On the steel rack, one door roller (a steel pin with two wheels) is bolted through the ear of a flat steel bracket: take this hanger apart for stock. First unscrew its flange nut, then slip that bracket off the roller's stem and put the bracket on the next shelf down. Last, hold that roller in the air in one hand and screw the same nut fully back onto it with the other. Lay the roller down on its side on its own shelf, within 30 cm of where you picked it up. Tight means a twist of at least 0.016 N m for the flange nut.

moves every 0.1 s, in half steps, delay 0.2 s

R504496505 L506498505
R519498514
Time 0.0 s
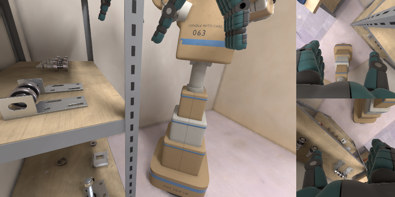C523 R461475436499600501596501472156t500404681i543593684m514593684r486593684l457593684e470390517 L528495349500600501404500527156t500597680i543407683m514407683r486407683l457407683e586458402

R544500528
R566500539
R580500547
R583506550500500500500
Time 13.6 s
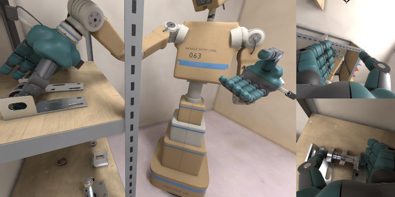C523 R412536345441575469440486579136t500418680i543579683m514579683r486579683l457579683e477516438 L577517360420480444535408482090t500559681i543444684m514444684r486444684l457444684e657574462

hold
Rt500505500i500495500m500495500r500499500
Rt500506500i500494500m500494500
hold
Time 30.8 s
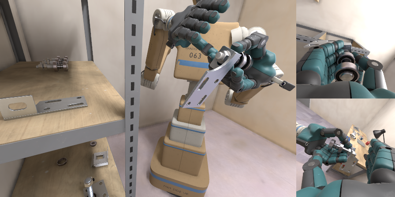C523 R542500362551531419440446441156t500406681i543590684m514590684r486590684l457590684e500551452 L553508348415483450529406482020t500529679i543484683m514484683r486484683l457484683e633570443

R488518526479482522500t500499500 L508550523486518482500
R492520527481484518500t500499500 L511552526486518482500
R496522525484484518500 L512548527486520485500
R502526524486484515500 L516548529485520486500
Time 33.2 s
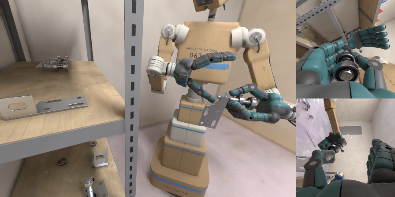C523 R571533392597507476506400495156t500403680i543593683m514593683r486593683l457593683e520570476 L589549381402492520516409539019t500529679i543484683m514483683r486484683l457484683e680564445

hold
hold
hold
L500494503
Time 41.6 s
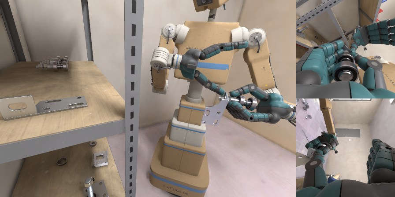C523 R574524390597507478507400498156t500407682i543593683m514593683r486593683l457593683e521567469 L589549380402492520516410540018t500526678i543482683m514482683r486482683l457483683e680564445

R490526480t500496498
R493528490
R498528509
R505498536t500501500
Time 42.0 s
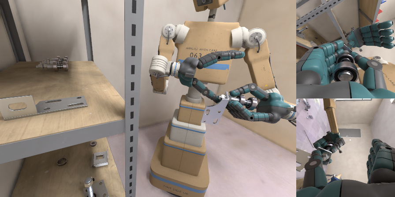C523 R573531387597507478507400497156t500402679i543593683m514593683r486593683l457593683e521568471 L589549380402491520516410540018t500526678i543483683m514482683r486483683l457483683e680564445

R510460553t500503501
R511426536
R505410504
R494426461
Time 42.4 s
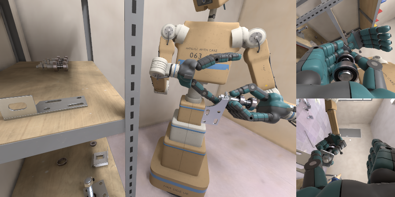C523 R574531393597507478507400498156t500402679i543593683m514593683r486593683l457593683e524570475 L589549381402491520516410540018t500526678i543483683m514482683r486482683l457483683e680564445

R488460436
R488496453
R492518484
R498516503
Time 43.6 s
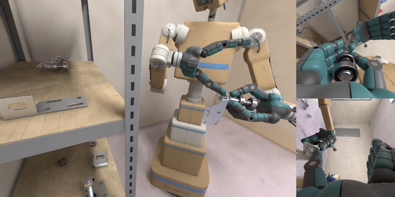C523 R573520384597507478507400498156t500405681i543593683m514593683r486593683l457593683e517564463 L589549380402492520516410540018t500526678i543482683m514482683r486482683l457483683e680564445

R504520535t500495498
R502528527
R498538513t500493496
R494538498t500494497
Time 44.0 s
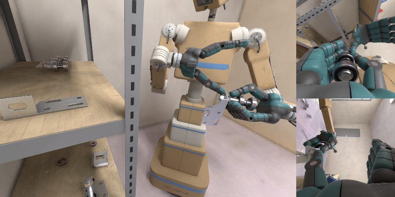C523 R574522389597507478507400499156t500407682i543593683m514593683r486593683l457593683e520566467 L589549381402492520515410540018t500526678i543482683m514482683r486482683l457482683e680564445

R491532486t500495497
R491526478
R493528490
R497526510t500500501
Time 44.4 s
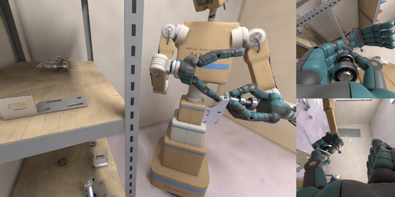C523 R573530389597507478507400498156t500401679i543593683m514593683r486593683l457593683e521568471 L589549380402492520516410540018t500526678i543483683m514482683r486482683l457483683e680564445

R504498538t500502501
R512460554t500504502
R511426536
R506410502
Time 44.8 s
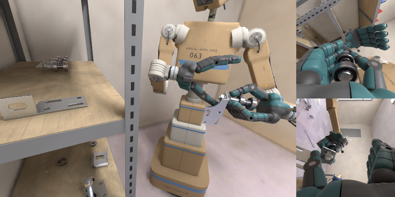C523 R573534390597507478507400498156t500400678i543593683m514593683r486593683l457593683e522569474 L589549381402491520516410540018t500526678i543483683m514482683r486482683l457483683e680564445

R494426461
R488458436
R488496453
R492518487
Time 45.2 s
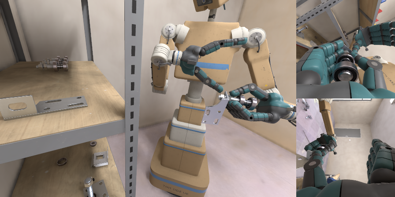C523 R574518390597508478508400498156t500403680i543593683m514593683r486593683l457593683e519566466 L589549381402491520516410540018t500526678i543483683m514482683r486482683l457483683e679564445

R498522519
R505516534
R503520532
R501530526t500496498
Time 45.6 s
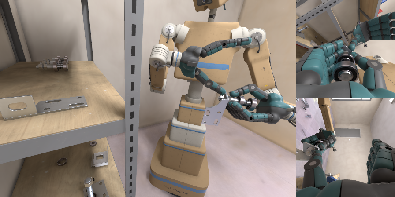C523 R573520385597507478507400498156t500405681i543593683m514593683r486593683l457593683e517564464 L589549381402492520516410539018t500526678i543482683m514482683r486482683l457482683e680564445

R496538512t500494497
R493536500t500493497
R491532486
R491528478t500495498
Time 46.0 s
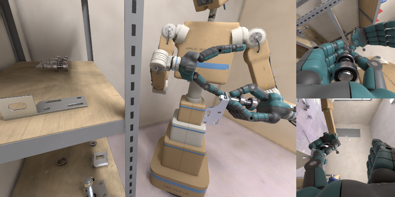C523 R574526390597507478507400498156t500407681i543593683m514593683r486593683l457593683e521568470 L589549380402492520516410540018t500526678i543482683m514482683r486482683l457482683e680564445

R493528490
R497526510
R507498538t500503501
R513460552
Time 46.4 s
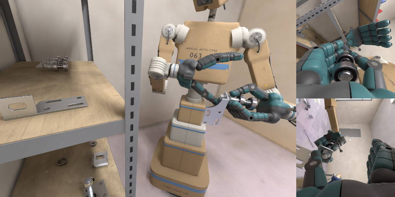C523 R572533387597507479507400498156t500400679i543593683m514593683r486593683l457593683e520568471 L589549380402491520516410540018t500526678i543482683m514482683r486482683l457483683e680564445

R511426536
R505410504
R494426461
R488458436
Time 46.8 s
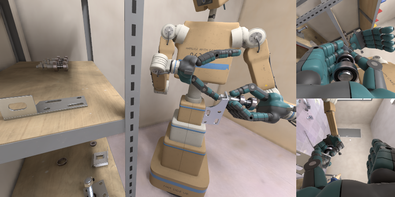C523 R574527394597507478507400498156t500403680i543593683m514593683r486593683l457593683e523569474 L589549381402491520516410540018t500526678i543482683m514482683r486482683l457483683e680564445

R488494453
R492520487
R500524517
R503516532
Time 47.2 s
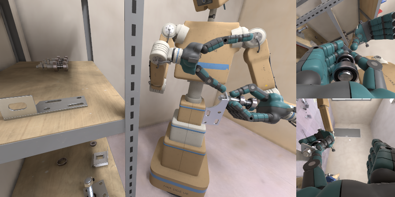C523 R573517384597508479507400498156t500403680i543593683m514593683r486593683l457593683e516563462 L588549380402491520516410539018t500526678i543482683m514482683r486482683l457483683e679564445

R502520534
R501528526t500497499
R496538512t500495498
R493538500t500495498
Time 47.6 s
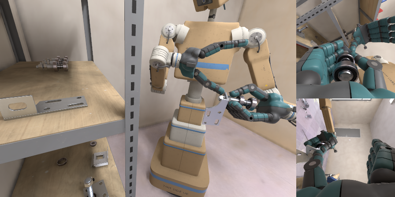C523 R573522389597507478507400499156t500408682i543593683m514593683r486593683l457593683e519566467 L589549381402492520516410540018t500526678i543482683m514482683r486482683l457482683e680564445

R492532487t500495498
R493526480
R493528490t500498499
R496530505
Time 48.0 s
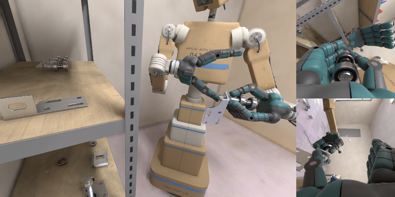C523 R573530389597507478506400498156t500403680i543593683m514593683r486593683l457593683e520568471 L589549380402492520516410540018t500526677i543482683m514482683r486482683l457483683e680564445

R497520510t500502501
Rt500502501
Rt500502501
hold
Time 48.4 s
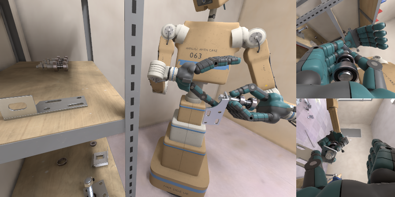C523 R572536388597507478507400498156t500401679i543593683m514593683r486593683l457593683e521569473 L589549381402491520516410540018t500526677i543482683m514482683r486482683l457483683e680564445

R500494507
R508474529500500503500
R517450548
R516424535
R509410504
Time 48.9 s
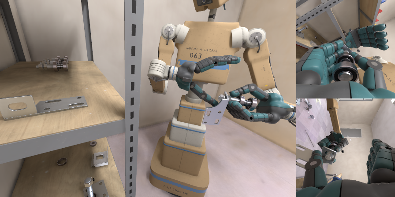C523 R573534390597508478508400498156t500403680i543593683m514593683r486593683l457593683e522569474 L589549380402491520516410539018t500526677i543482683m514482683r486482683l457483683e680564445

R497426460500498500500
R486458435
R487494450
R492520487
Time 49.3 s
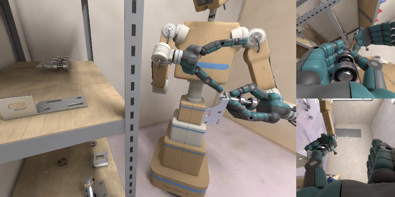C523 R575518390597509478509400498156t500403680i543593683m514593683r486593683l457593683e519565465 L589549381402491520516410540018t500526677i543482683m514482683r486482683l457483683e679564445

R498522519
R502516534
R503520532
R500530523
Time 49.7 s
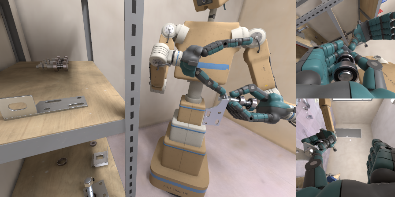C523 R573520385597509479508400498156t500405681i543593683m514593683r486593683l457593683e517564463 L589549381402492520516410539018t500526677i543482683m514482683r486482683l457482683e680564445

R497538510t500495497
R493538500
R491532488t500495497
R490526480
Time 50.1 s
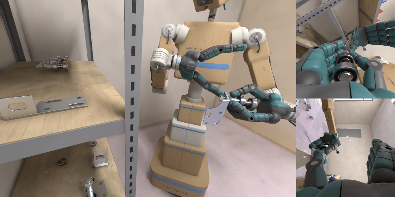C523 R574526390597509478508400497156t500406682i543593683m514593683r486593683l457593683e520567469 L589549380402492520516410540018t500526677i543482683m514482683r486482683l457482683e680564445

R494528488t500497499
R497526508t500499500
R505498536t500501501
R512460554t500503501
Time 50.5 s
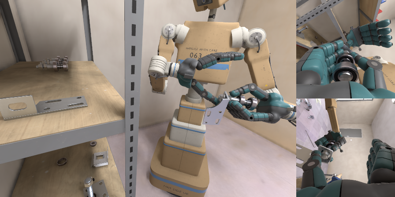C523 R572533387597508479508400498156t500401679i543593683m514593683r486593683l457593683e520568470 L589549380402491520516410540018t500526677i543482683m514482683r486482683l457482683e680564445

R512426537
R508410503t500502501
R496428459
R488460436
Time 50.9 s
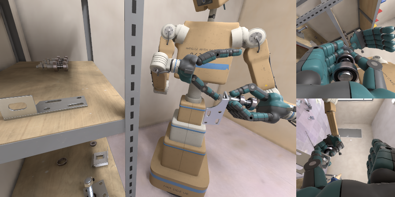C523 R575526394597509478508400498156t500403680i543593683m514593683r486593683l457593683e522569473 L589549381402491520516410540018t500526677i543482683m514482683r486482683l457482683e680564445

R488496453
R492518487
R498522519
R502514534
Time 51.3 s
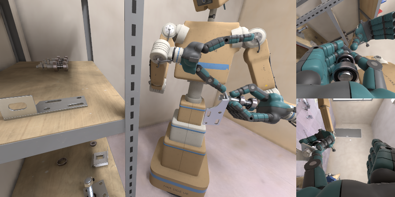C523 R573517384597509479509400498156t500403680i543593683m514593683r486593683l457593683e516562461 L588549380402491520516410539018t500526677i543482683m514482683r486482683l457482683e679564445

R503520532
R499530524
R497538510t500496498
R494538498t500495497
